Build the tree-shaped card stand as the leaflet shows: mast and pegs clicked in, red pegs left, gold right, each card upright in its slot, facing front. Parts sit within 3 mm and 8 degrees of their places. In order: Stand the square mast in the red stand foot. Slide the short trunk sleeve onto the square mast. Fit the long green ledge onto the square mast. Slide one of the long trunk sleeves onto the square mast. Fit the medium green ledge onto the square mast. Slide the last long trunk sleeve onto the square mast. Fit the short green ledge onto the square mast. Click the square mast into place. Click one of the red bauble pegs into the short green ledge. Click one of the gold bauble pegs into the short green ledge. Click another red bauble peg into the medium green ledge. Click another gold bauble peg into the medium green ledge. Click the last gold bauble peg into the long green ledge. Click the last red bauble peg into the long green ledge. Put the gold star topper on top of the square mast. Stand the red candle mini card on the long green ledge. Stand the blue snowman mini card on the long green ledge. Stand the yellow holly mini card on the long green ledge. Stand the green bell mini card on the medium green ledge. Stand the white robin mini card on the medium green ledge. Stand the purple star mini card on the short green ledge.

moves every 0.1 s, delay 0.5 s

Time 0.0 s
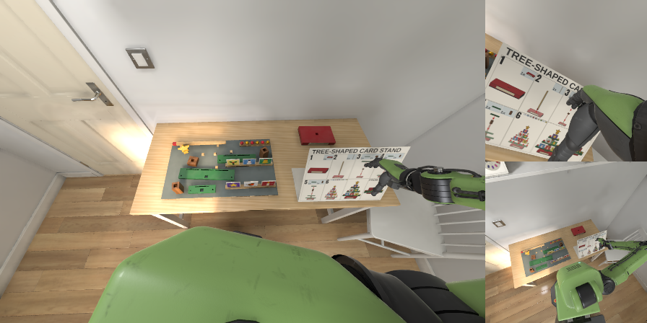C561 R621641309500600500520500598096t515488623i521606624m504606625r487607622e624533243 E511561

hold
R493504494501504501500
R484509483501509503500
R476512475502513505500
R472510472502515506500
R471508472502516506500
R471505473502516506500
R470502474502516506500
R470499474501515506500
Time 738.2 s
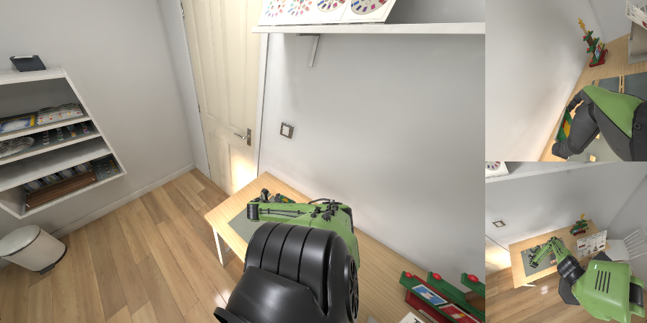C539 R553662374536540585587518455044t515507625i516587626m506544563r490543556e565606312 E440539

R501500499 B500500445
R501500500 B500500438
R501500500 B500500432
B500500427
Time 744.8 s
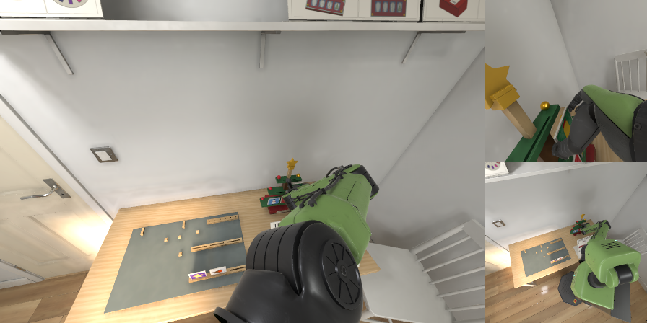C539 R574665400492560580599497513044t515506625i515586625m506545563r490544556e573580323 E440539

hold
hold
R500500500501501501500
R500500501
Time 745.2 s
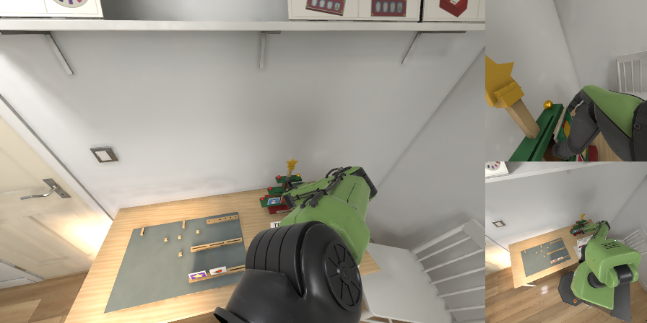C539 R574666402492561579599495514044t514507624i515586625m506545563r490544556e572582322 E440539

hold
Rt502514500
hold
hold
R499501499501501500500
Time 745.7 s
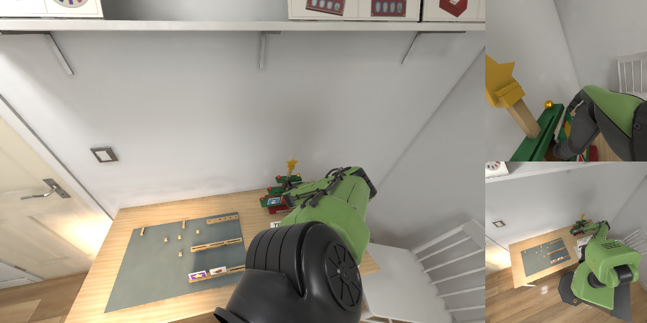C539 R574666403492560579599496513044t513507624i515586625m506545563r490544556e572582322 E440539

R499502499501501501500
hold
R500501500500500500500
R500502500
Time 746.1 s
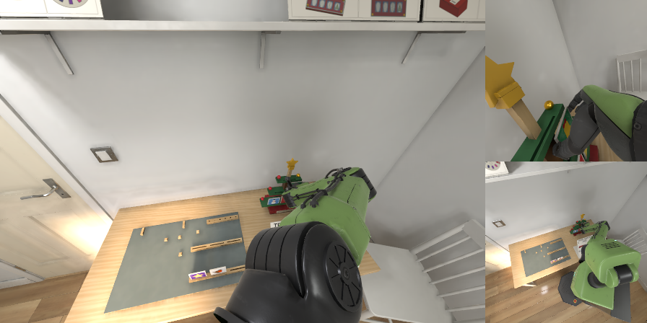C539 R574666403492560579599496513044t514506625i515586625m506545563r490544556e572582322 E440539

R500502500
R501503500500500502500
R502504500500499504500
R501503500500499504500
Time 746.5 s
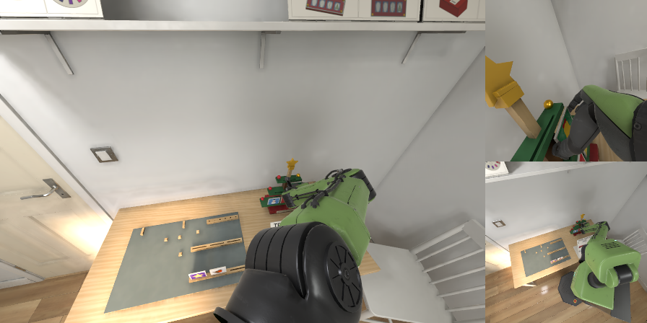C539 R574666403492560580599497512044t514506625i515586625m506545563r490544556e572583322 E440539

hold
R500500499
hold
hold
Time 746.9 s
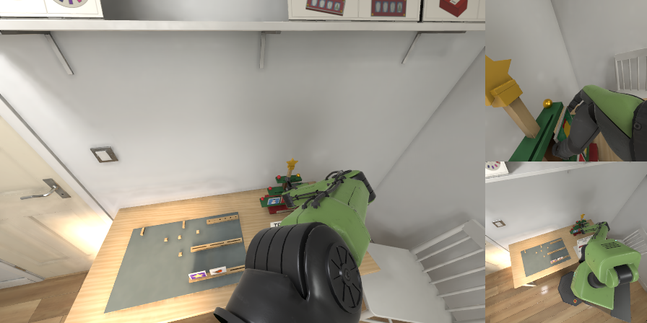C539 R574668403491560579599499512044t515506625i515586625m506545563r490544556e573584321 E440539

hold
R500501500
R500503500499500500500
R500503501
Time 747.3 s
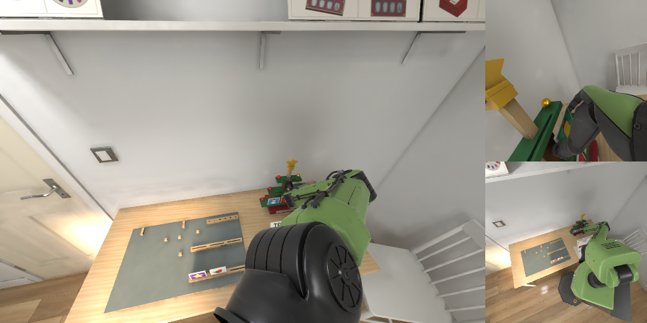C539 R574668403489560579599502512044t515506625i515586625m506545563r490544556e573583321 E440539

R499502501
hold
hold
hold
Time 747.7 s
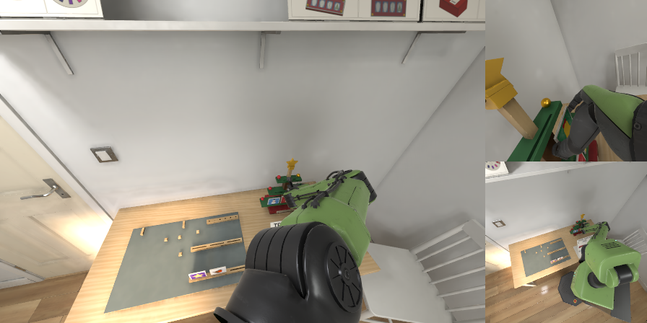C539 R574669403489561579599502512044t515506625i515586625m506545563r490544556e573584321 E440539

R500501500
R500502500
R500501499500500499500
hold
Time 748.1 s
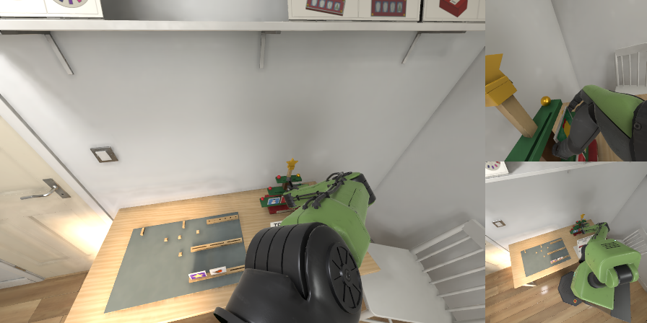C539 R574669403489561579599502512044t515507625i515586625m506545563r490544556e572585321 E440539

R500500500500500500500
hold
hold
Rt500511500i501490500
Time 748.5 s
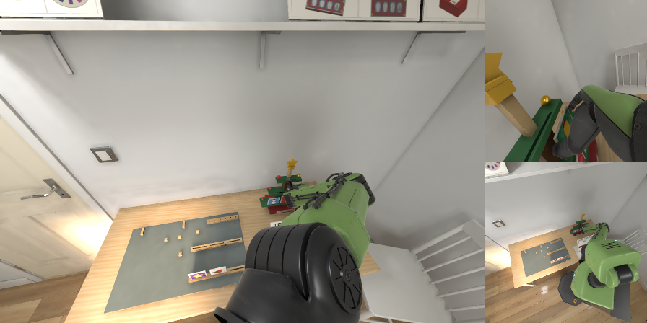C539 R574670403490561578599502512044t515506625i515586625m506545563r490544556e572586321 E440539

Rt500504500i500496500
Rt500499500i500501500
Rt500498500i500502500
Rt500497500i500503500
Rt500496500i500504500
Rt500495500i500506500m500499505r500498504
Rt500497500i500504500m500498507r500497506
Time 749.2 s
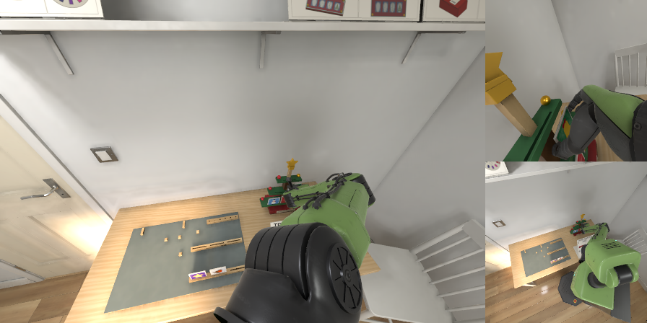C539 R574670403490561578599501512046t515505625i515588625m506545563r490544556e572586321 E440539

Rm500498508r500497507
Rm500500506r500499505
Rm500501504r500500504
hold
Rr500500502
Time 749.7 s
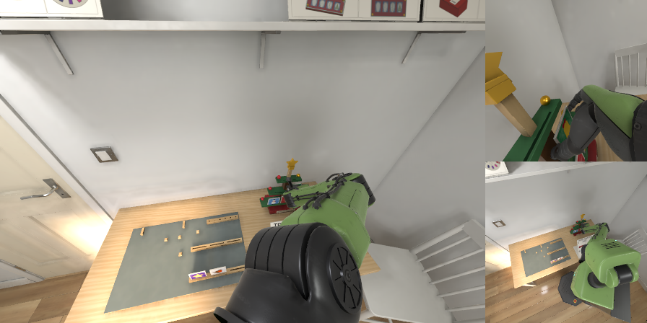C539 R574670403490561578599502512053t515500625i515593625m506544566r490542558e572586321 E440539

Rm500500501
hold
R500499499
R501494492501500499500
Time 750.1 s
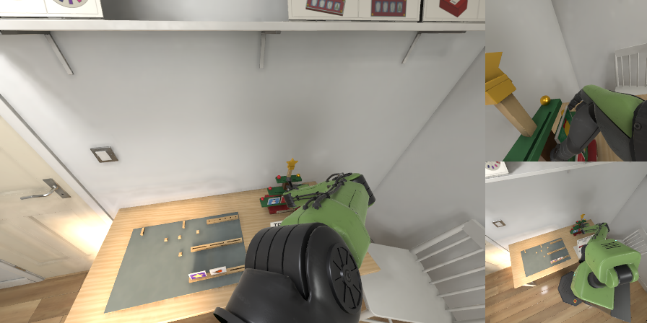C539 R574670403490561578599502512054t515500625i515594625m506544573r490540565e572586321 E440539

R501488484503500498500
R500482478504500498500
R497479476506500499500
R485479484510502504500
R475480493513504509500
R476482496514506511500
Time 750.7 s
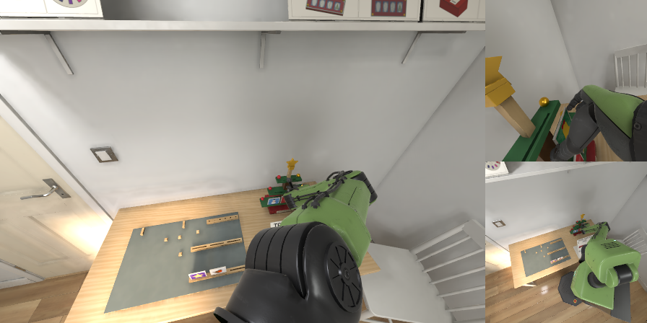C539 R575667400490560579599500512054t515500625i515594625m506544574r490540566e573581322 E440539

R484483494514507511500
R492484491514508511500
R498485489514508510500
R501486489514508510500
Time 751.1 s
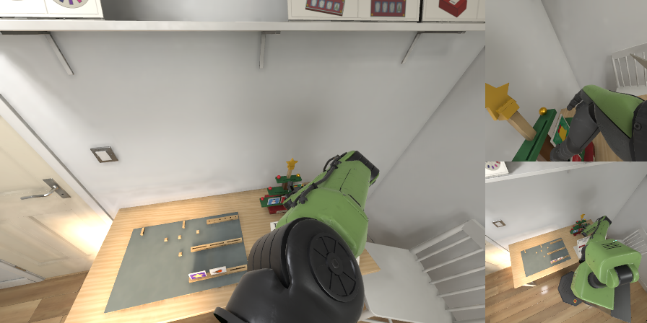C539 R569658393490548587599504509054t515500625i515594625m506544574r490540566e570572328 E440539

R502486490514509510500
R502487492514509510500
R501487493514508510500
R498488495514507510500
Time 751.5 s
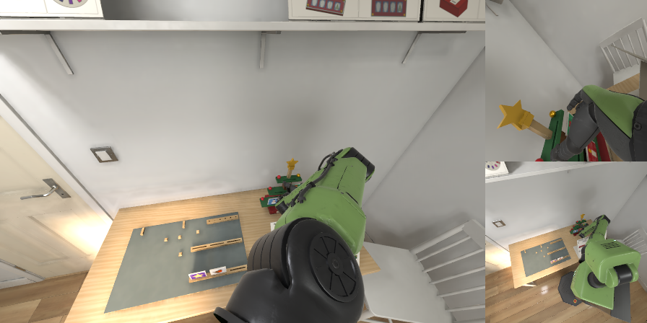C539 R565650390494528596598519500054t515500625i515594625m506544574r490540566e569571329 E440539

R495489498514507511500
R495489500514507512500
R495489500514506511500
R495490500514506511500
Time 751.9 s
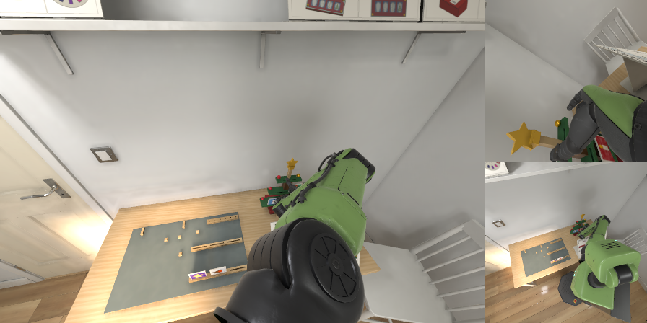C539 R566644386504508600594534494054t515500625i515594625m506544574r490540566e570572328 E440539

R496490500514506511500
R496491501514506512500
R497491501513506512500
R498491501513506511500
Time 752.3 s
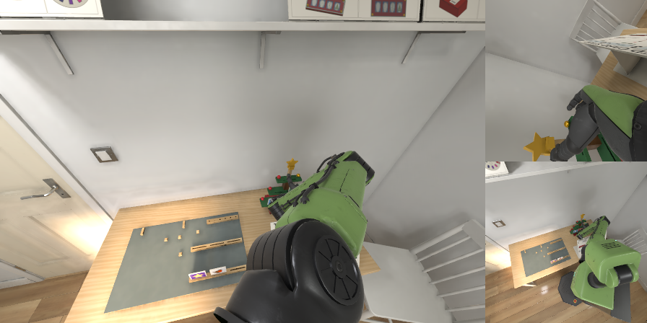C539 R564639386515489598586551493054t515500625i515594625m506544574r490540566e570574328 E440539

R499492501513506511500
R499493501513506512500
R499493502514506512500
R499494502514506511500
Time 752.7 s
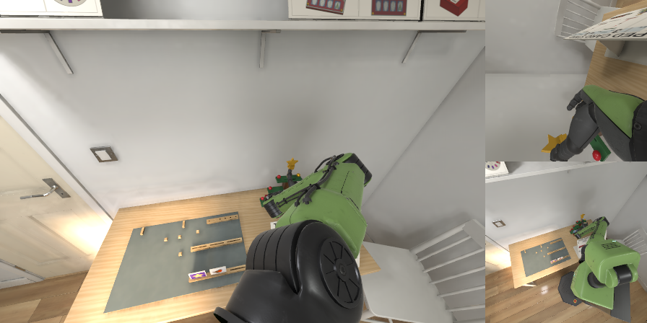C539 R563634386527473592575566498054t515500625i515594625m506544574r490540566e569576328 E440539

R499496501513506510500
R500498501508504506500
R500499500503501502500
hold
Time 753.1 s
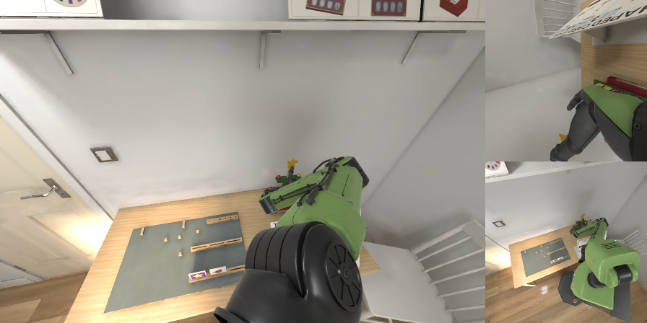C539 R563631386541461582562578506054t515500625i515594625m506544574r490540566e568578328 E440539

hold
R500499501506503504500
R500498502511505509500
R501498502513506511500
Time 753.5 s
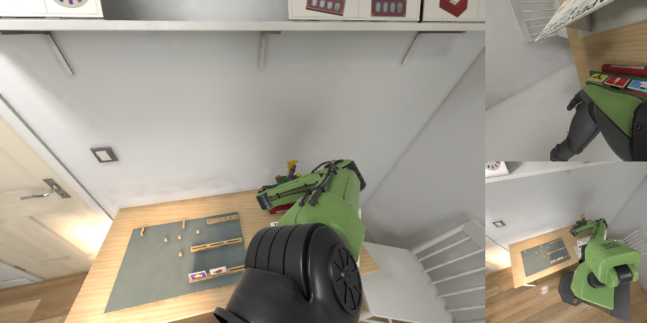C539 R564629386550456575555583513054t515500625i515594625m506544574r490540566e568580328 E440539

R502498502514506512500
R502499501514507512500
R502500501513507511500
R503502500513506511500
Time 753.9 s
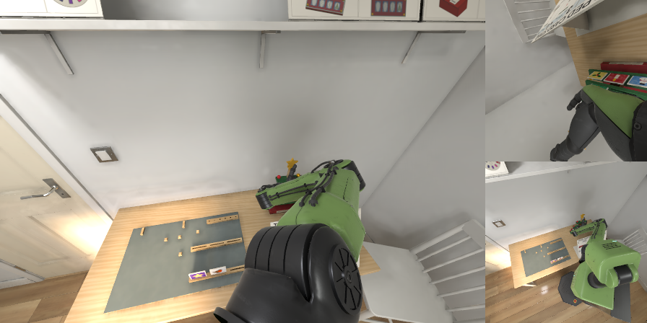C539 R564628387555453569550585518054t515500625i515594625m506544574r490540566e567580328 E440539

R503503500514506511500
R503504500514507512500
R503506499513507512500
R503508498513507511500
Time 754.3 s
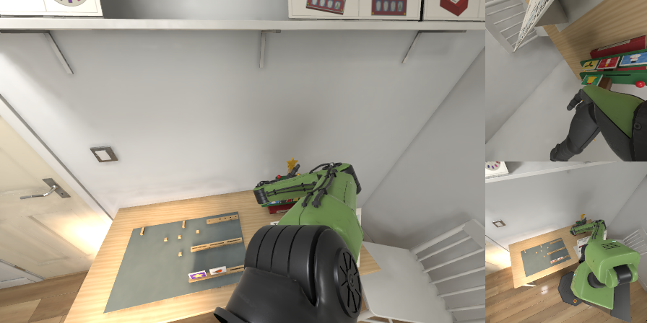C539 R565628387570451552538587531054t515500625i515594625m506544574r490540566e566583328 E440539

R504509497513507511500
R504512495513508511500
R504514494513508511500
R503517493513508511500
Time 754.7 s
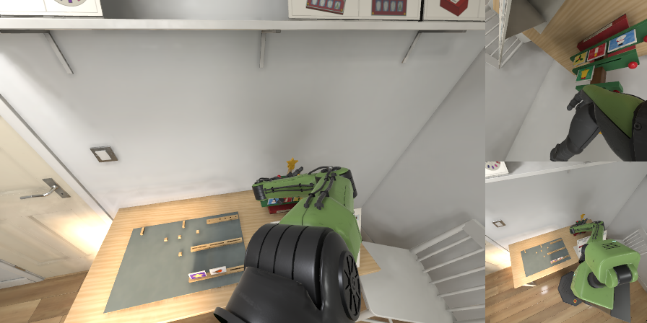C539 R567630386582455535527585546054t515500625i515594625m506544574r490540566e565587327 E440539

R503519491513509510500
R502520489513509510500
R502522488512509510500
R501522487512509511500
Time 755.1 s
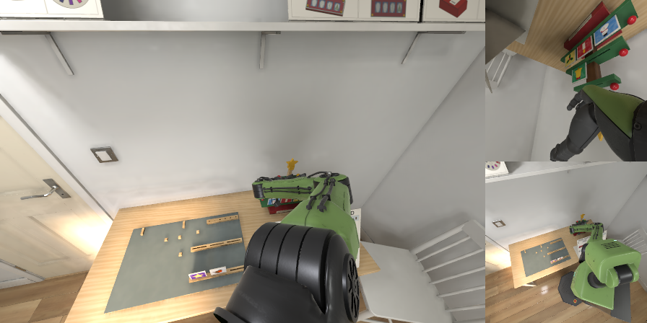C539 R569636383592464516520578560054t515500625i515594625m506544574r490540566e564591325 E440539

R500523486513510510500
R498522485513510510500
R496522485513510509500
R494520487514510508500
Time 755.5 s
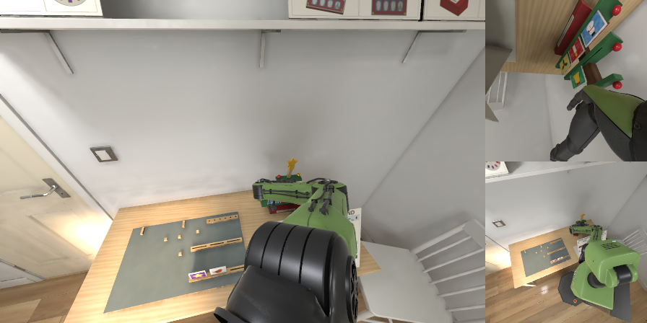C539 R571645378597478498517568571054t515500625i515594625m506544574r490540566e563597323 E440539

R492517488514510507500
R490513490514510507500
R490510492514509506500
R493506495509506503500
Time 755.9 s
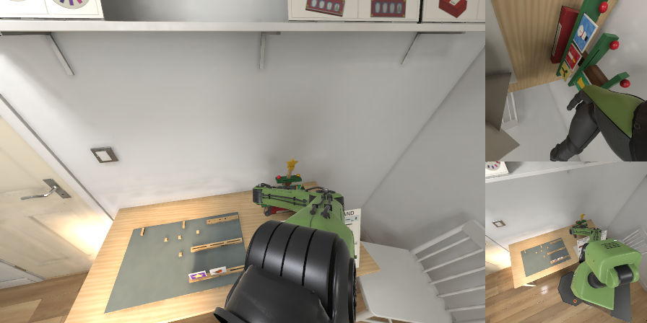C539 R570656371598494480520556581054t515500625i515594625m506544574r490540566e561603319 E440539

hold
hold
hold
B498500503
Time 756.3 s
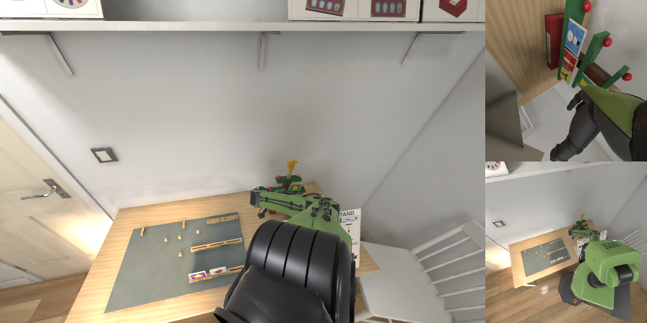C539 R566662366594510466527540587054t515500625i515594625m506544574r490540566e558608317 E440539

B492500514
B484500530
R500499500 B477499546
B471498558
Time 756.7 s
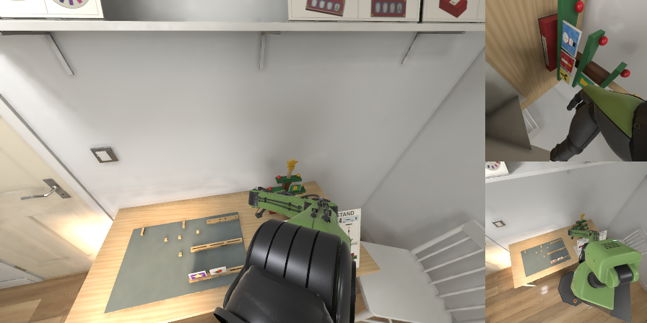C539 R566663366593512465528539588054t515500625i515594625m506544574r490540566e557608317 E440539

B466498566
R499500500500499500500 B464498568
B464498569
B466498566
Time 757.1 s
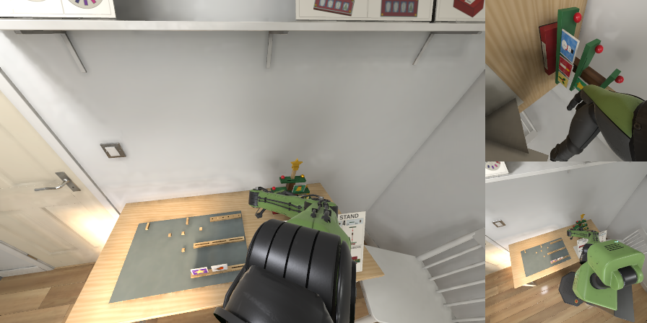C539 R566663366593512465528539588054t515500625i515594625m506544574r490540566e558608317 E440539

B470498558
B476499546
R500501500 B484499530
B492499516
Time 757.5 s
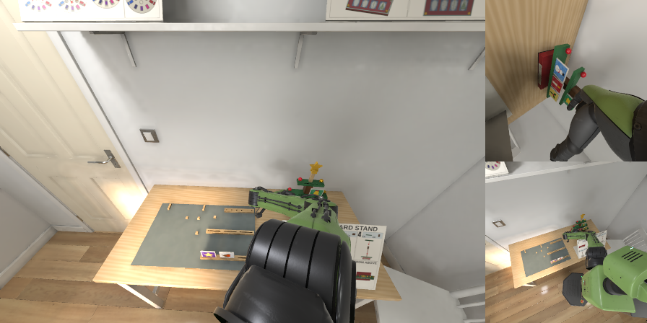C539 R565663366593513465527539588054t515500625i515594625m506544574r490540566e557608317 E440539

R500501500500501499500 B498500508
B499500513
B498500528
R499499500 B496499542
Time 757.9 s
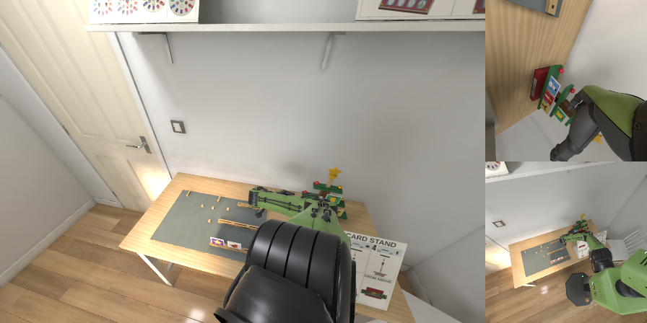C539 R565663366593513466527539588054t515500625i515594625m506544574r490540566e557608318 E440539

B495499553
R498499500 B494499562
R498500500500499500500 B493499569
B493499574
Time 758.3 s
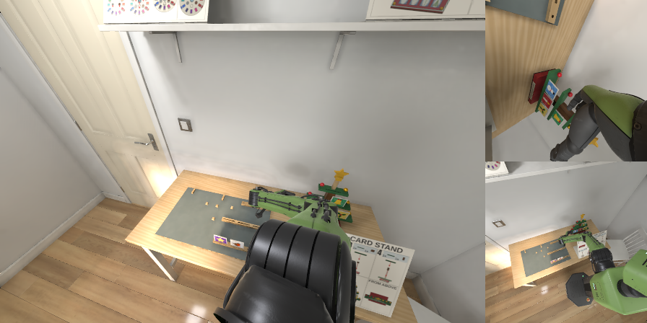C539 R566663366593512465528539588054t515500625i515594625m506544574r490540566e557608317 E440539

B493499575
B493499574
B493499572
B494499566
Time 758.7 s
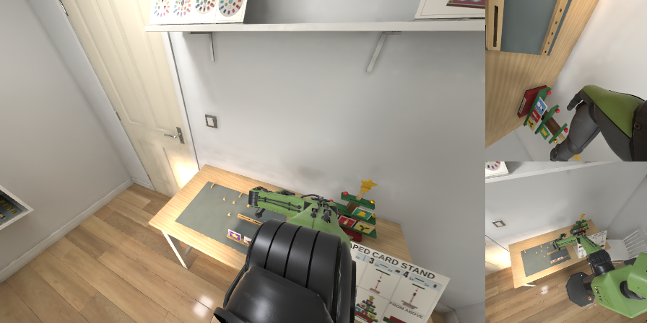C539 R565663366593513465528539588054t515500625i515594625m506544574r490540566e557608317 E440539

B495499557
B496499547
R501500500 B497499535
B498499522
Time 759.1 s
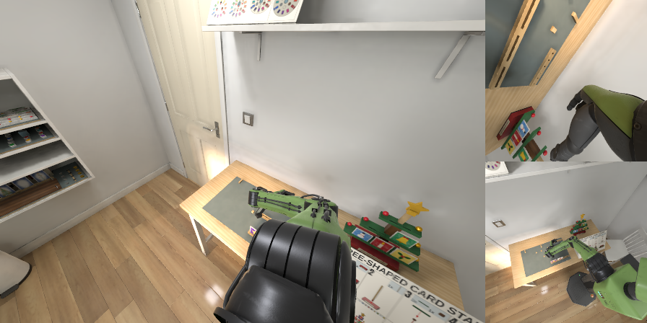C539 R565663366593513465528539588054t515500625i515594625m506544574r490540566e558608317 E440539

B499499510
R501501499
hold
R500500500
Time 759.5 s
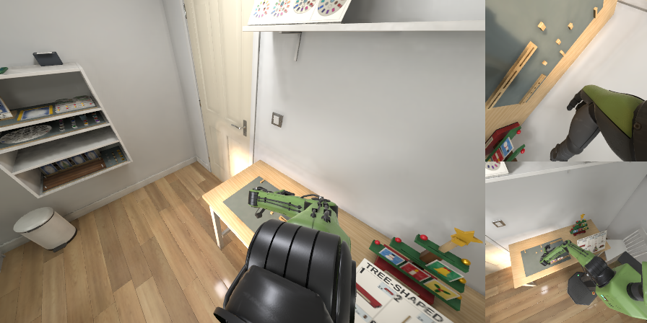C539 R565663366593512465528539588054t515500625i515594625m506544574r490540566e558608317 E440539

hold
hold
R495508493506503503500t500507500i500491500 B500500500
R490516486512507507500t500511500i500487500
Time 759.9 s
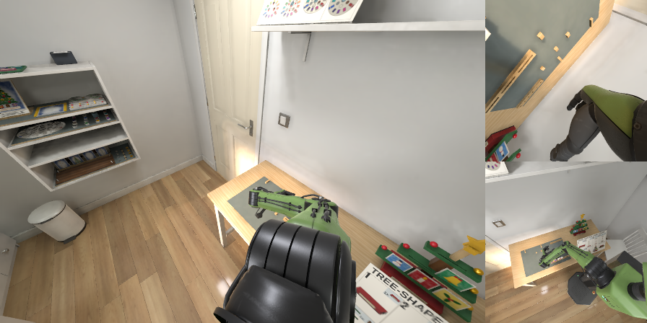C539 R566663366593512465528539588054t515500625i515594625m506544574r490540566e558608317 E440539

R488519484514509508500t500511500i500488500
R487518485514509507500t500510500i500488500
R486517485513509507500t500510500i500488500
R486517485513509507500t500509500i500488500
R486517485514509507500t500509500i500495500
